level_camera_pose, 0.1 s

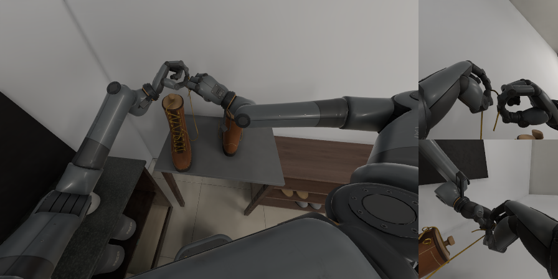R -66 269 483, -67 24 71, -52 -82 -22, 0, tips 17 39 108, 24 52 110, 6 44 70, -13 40 62. L -73 237 506, 96 18 22, -3 83 -55, 0, tips 17 -39 108, 24 -50 108, 6 -44 65, -13 -42 58. Base. Camera 629, 0 76 65, 100 0 0
R484567371433524571448418478000t500500500i500500500m500500500r500500500 L482559376596518522497583445000t500500500i500500500m500500500r500500500 B500500500

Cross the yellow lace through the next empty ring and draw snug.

R483567370433524571448418478000t501505497i500495497m500500497r500500498 Lt501495497i500504497r500501500
